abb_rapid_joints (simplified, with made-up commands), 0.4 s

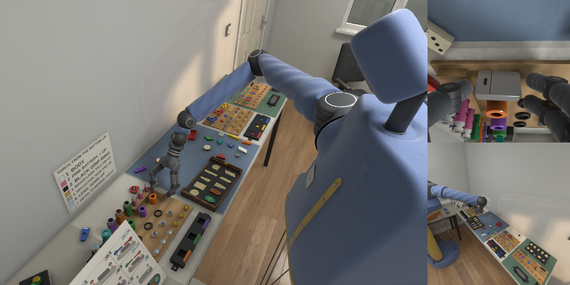R joints 77 68 -110 106 -30 6 -35, 681 -349 864, 22 53 -82, -93 38 0, 64, tips 0 -44 176, 15 43 178, -15 43 178. Torso joints 847. Base. Camera 383 504 1901, 6 -77 -63, -99 -14 7
MoveAbsJ [76.7,68.5,-110.3,106.0,-30.5,6.1,-35.0], v10, fine, tool0;
g_MoveTo 64.1;
Set_thumb [0.0,-44.0,176.4];
Set_index [15.2,42.5,178.2];
Set_middle [-15.2,42.7,178.1];
Set_torso [846.7];
Set_base [0.0,0.0,0.0];

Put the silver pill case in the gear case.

MoveAbsJ [76.3,68.1,-110.3,105.9,-30.1,5.8,-34.9], v10, fine, tool0;
g_MoveTo 64.5;
Set_thumb [0.0,-44.3,176.4];
Set_index [15.2,42.9,178.2];
Set_middle [-15.2,42.6,178.2];
